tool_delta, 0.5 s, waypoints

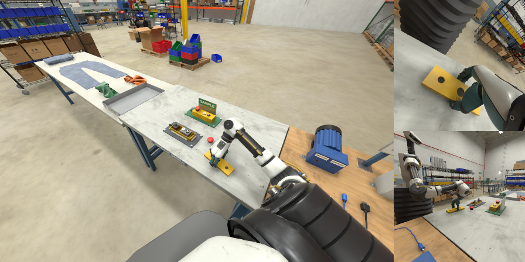R 120 634 390, 0 100 0, -74 0 -67, 51, tips 15 13 125, 24 79 125, 6 79 125, -10 40 61, -21 39 55. Base. Head -30 45. Camera 648, 0 71 70, 100 0 0

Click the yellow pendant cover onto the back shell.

R500500480501500500486t504545486i498476495m499477493r500501496l500502497 E501500
